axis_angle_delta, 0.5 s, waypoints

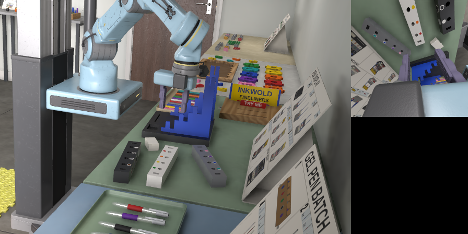R 487 -514 165, -1 0 -100, -99 16 1, 48. Base. Camera 667 -1573 494, -17 93 -31, 97 21 9

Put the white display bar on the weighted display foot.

position: -0.3 -4.2 -10.2; rotation: -0.01 -0.02 1.00 9.5
base: 0.0 0.0 0.0
